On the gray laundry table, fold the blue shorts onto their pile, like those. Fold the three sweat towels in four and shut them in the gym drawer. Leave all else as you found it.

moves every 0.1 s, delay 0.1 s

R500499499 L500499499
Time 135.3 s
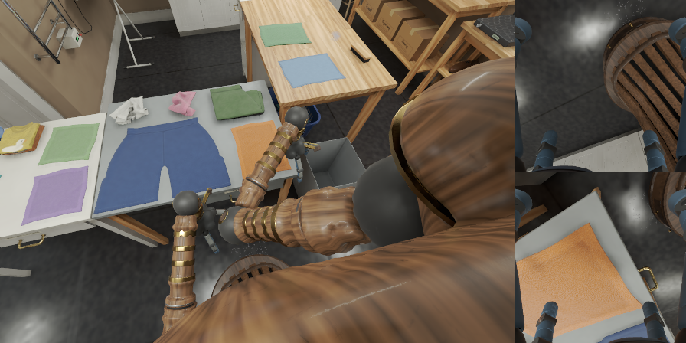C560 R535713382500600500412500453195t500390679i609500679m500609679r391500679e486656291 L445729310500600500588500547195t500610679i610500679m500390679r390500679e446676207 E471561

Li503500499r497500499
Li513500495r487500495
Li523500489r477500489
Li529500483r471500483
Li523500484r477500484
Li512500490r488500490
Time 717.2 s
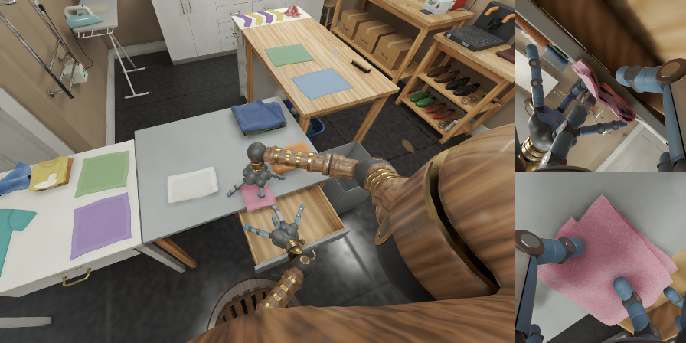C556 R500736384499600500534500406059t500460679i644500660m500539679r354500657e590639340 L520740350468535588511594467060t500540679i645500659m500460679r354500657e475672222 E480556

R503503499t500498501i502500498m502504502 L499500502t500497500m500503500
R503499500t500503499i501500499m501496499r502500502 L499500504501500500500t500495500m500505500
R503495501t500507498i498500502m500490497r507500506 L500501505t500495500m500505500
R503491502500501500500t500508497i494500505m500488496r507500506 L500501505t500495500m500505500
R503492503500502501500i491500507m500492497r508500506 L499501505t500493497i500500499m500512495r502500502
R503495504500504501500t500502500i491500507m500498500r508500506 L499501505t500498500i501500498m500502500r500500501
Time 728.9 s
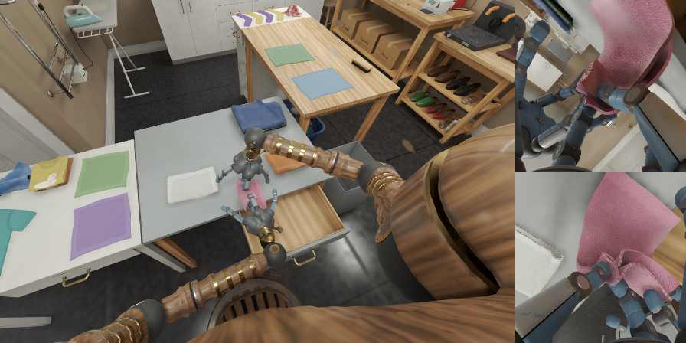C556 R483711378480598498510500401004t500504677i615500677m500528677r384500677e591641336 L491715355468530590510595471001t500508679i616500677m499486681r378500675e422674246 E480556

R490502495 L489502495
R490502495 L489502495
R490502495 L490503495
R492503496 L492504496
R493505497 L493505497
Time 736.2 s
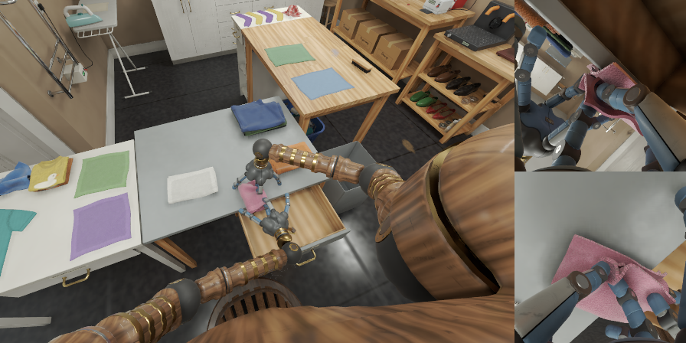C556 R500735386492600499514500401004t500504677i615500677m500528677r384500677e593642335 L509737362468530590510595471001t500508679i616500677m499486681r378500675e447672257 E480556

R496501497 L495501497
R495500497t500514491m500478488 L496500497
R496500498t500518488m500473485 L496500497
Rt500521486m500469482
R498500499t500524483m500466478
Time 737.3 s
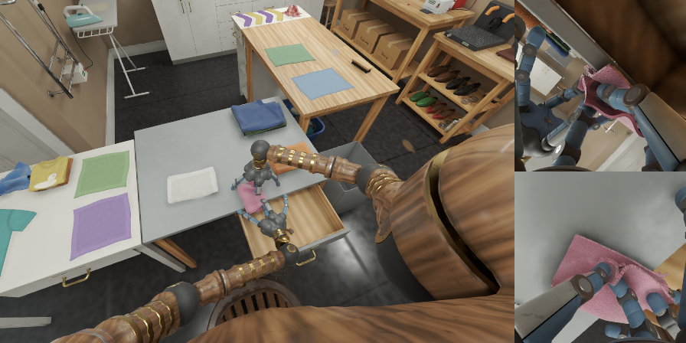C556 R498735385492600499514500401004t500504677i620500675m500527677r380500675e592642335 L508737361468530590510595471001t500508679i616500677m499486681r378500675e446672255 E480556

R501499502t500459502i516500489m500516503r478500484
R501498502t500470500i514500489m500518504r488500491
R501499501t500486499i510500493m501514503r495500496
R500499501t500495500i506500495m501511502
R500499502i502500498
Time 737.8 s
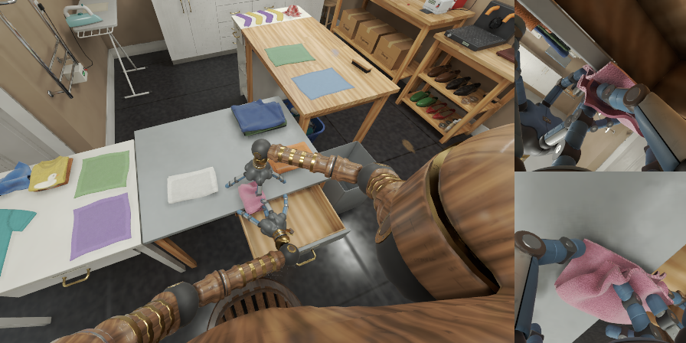C556 R499735386492600499514500401060t500461678i644500659m500541678r354500658e592642335 L508738361468530590510595471001t500508679i616500677m499486681r378500675e446673255 E480556

R500500502
R499500502m501503501
R499500502m501501501
R499500502m501499501
R499499502m501498501
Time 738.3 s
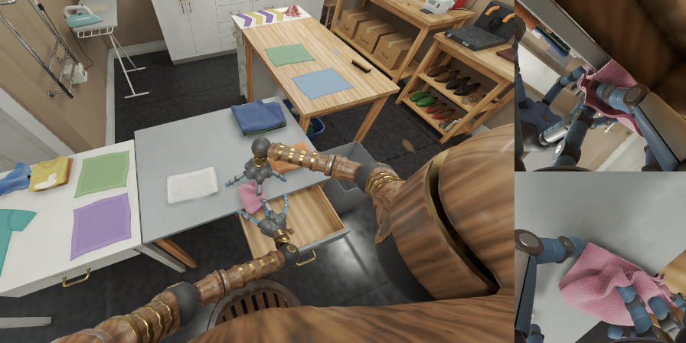C556 R499735388492600499514500401069t500459679i646500657m500547680r354500657e591641336 L508737361468530590510595471001t500508679i616500677m499486681r378500675e446673255 E480556

R499498503m501496500
R498498503m500495499
R498497502m500495499
R498494502m500495499
R498492502m500495499
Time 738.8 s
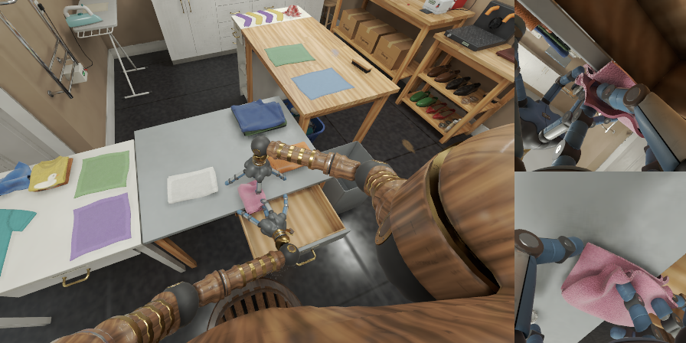C556 R499734390492600499514500401066t500459679i646500657m500544680r354500657e590640337 L508737361468530590510595471001t500508679i616500677m499486681r378500675e446673255 E480556

R498490502
R498489502m500496499
R499488502m500497499
R499487502m500500499
R499488501m500502500
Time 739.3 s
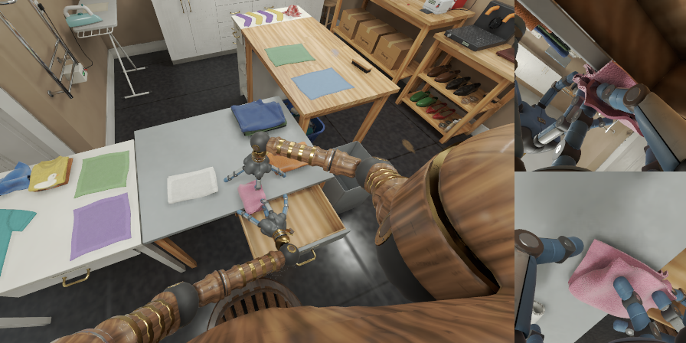C556 R498728392492600500514501401060t500459679i646500657m500539679r354500657e591638339 L508737361468530590510595471001t500508679i616500677m499486681r378500675e446673255 E480556

R498491500
R499495500
hold
hold
hold
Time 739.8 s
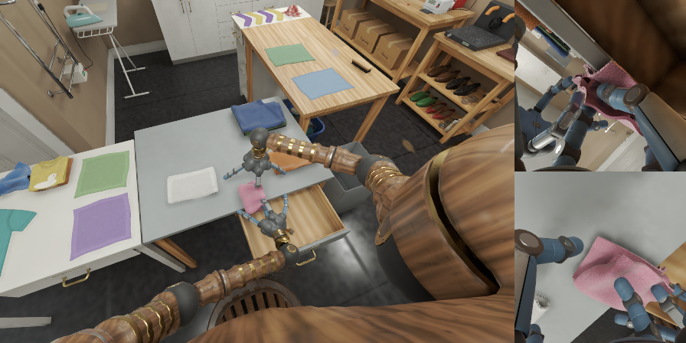C556 R498725392492600500514501401062t500459679i646500657m500540679r354500657e591637340 L508737361468530590510595471001t500508679i616500677m499486681r378500675e446673255 E480556

L500497499
L500494500
L500493500
L500492499
L501492498
L501491499
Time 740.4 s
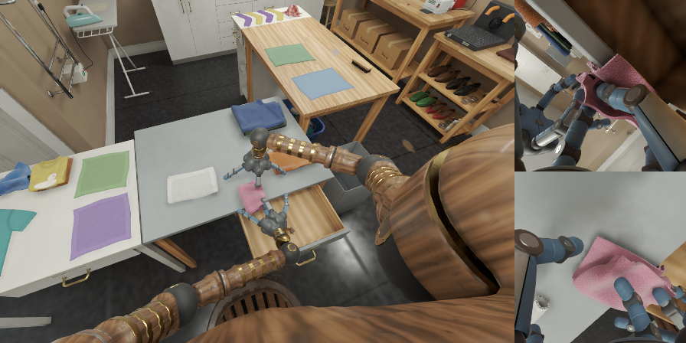C556 R498725392492600500514501401062t500459679i646500657m500540679r354500657e591637340 L508735361468531590510595471001t500508679i616500677m499486681r378500675e445673254 E480556

L500491500
L500491500
L500491500
L500492500
L500493500
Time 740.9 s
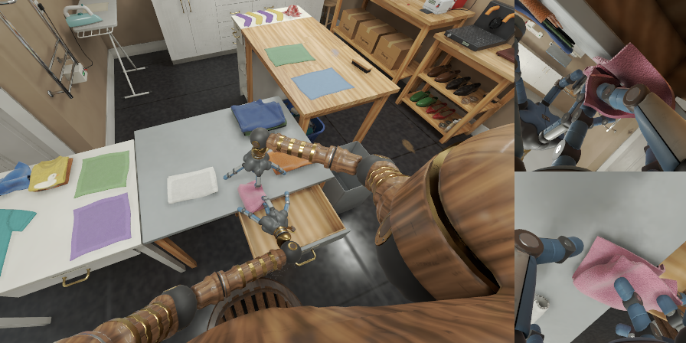C556 R498725392492600500514501401062t500459679i646500657m500541679r354500657e591637340 L509730362468531590510595471001t500508679i616500677m499486681r378500675e444673253 E480556

L500494500
hold
L499498499
hold
hold
R499499500t500498500m500503500 L500500497
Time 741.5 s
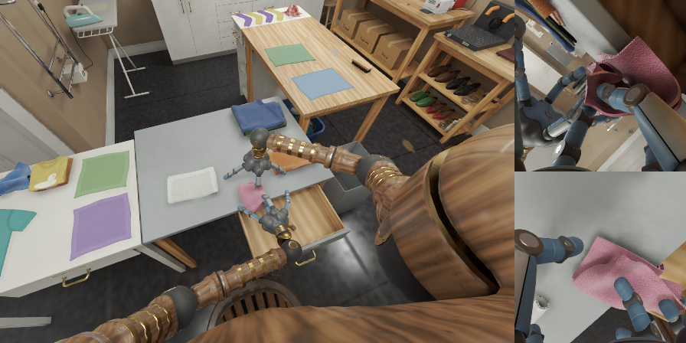C556 R498725392492600500514501401062t500459679i646500657m500541679r354500657e591637340 L509728362468531590510595471001t500508679i616500677m499486681r378500675e444673253 E480556

R498499501500500499500t500492500m500509500 L501501495
R498499502500499499500t500487500m500514500 L501502494
R498499503500499499500t500484500m500517500 L501502494e499500503
R498499503t500484500m500517500 L501503493e499500503
R497499503501499499500 L500503493e501499501
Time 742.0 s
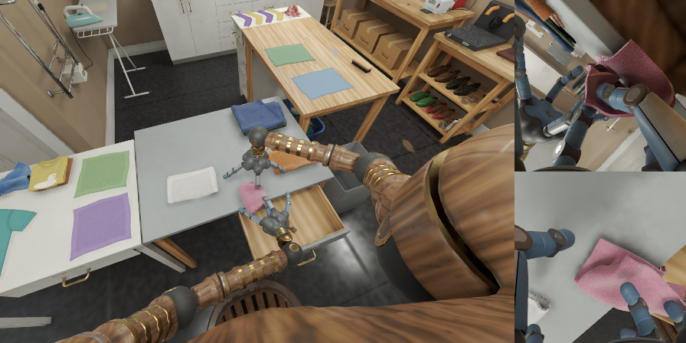C556 R497725394494600499515500401094t500443679i646500657m500556679r354500657e590636341 L510729360468530590510595471001t500508679i616500677m499486681r378500675e444673253 E480556

R497498504501499498500 L501504493
R497498504 L501505493
R497499505500499499500 L500506494
R497500505 L500507494
R497499505500499499500 L500507494
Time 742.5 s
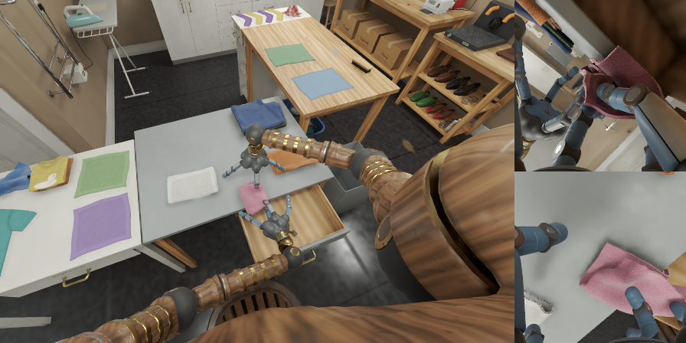C556 R496725397496600499516500401110t500435679i646500657m500565679r354500657e586635344 L510733357468530590510595471001t500508679i616500677m499486681r378500675e445673252 E480556

R497499504501498498500 L500507494
R497499504 L499508496
R497499504500499499500 L499508497
R497499504500499499500 L499507498
R498499504 L499506498
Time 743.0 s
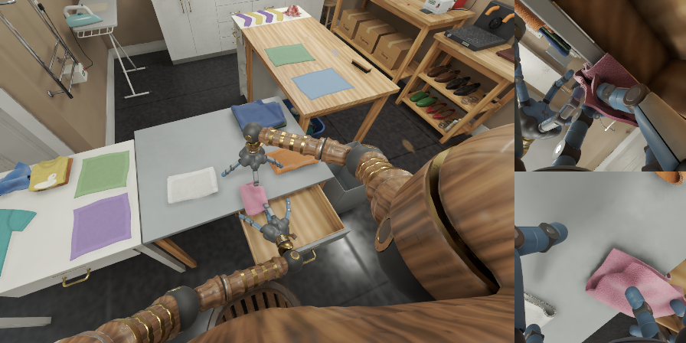C556 R494726400499600499519500402110t500435679i646500657m500565679r354500657e582633347 L510738355468530590510595471001t500508679i616500677m499486681r378500675e446673253 E480556

R498499504501499499500 L499506499
R498498503 L499506499
R498499502500499499500 L499505500
R498499501 L499504500
R498499500
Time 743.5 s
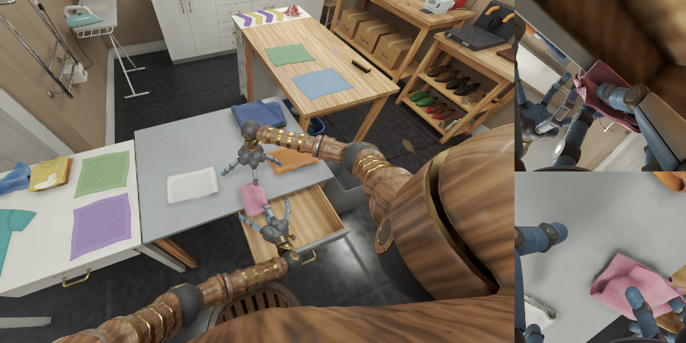C556 R494726402500600500520500402110t500435679i646500657m500565679r354500657e580632349 L510741355468530590510595471001t500508679i616500677m499486681r378500675e448673254 E480556

hold
hold
hold
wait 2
R502501497
R504503496
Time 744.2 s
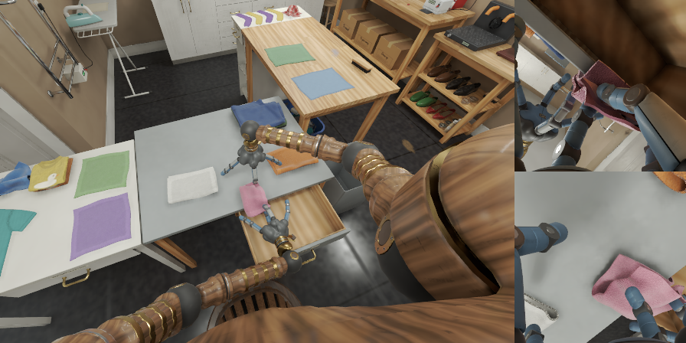C556 R494726402500600500520500402110t500435679i646500657m500565679r354500657e580632349 L510741355468530590510595471001t500508679i616500677m499486681r378500675e448673254 E480556

R506504495
R506504494
R506506494
R506508495
R504510495
